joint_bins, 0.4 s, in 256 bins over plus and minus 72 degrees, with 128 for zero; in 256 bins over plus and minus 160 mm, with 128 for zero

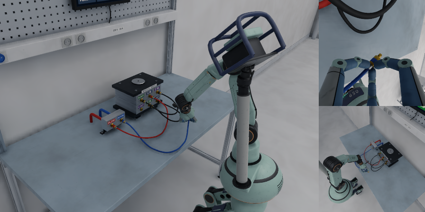R joints -15 4 132 128 -54 0, 326 -65 77, 8 -60 -80, -60 -67 44, 11, tips 0 -13 132, 12 7 130, -11 7 132. Torso joints 201. Base. Camera -280 1257 1009, 46 -73 -51, -83 -55 4

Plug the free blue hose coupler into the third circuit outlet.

105 134 122 125 119 124 1 128 128 128 128 128 128 128 128 128 128 128 128 128
